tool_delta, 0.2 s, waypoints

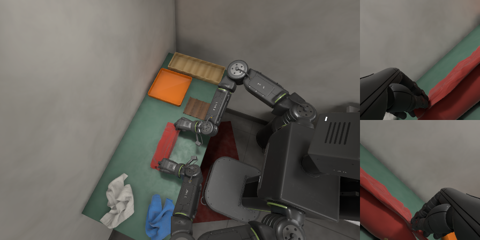R -18 919 339, -37 92 15, -86 -40 33, 0, tips 12 38 105, 18 42 106, 5 43 106, -10 38 102, -23 40 91. L -86 917 152, -37 92 15, 85 40 -34, 0, tips 14 -41 104, 18 -47 107, 3 -45 107, -11 -39 102, -23 -40 92. Base. Camera 1783, 0 92 39, 100 1 0

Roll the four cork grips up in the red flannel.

R499486502503500500500t507539475i497477487m499486492r500501500l500500500 L499514504497500500500t505463475i498525487m502516491r500500500l500500500 B500500500
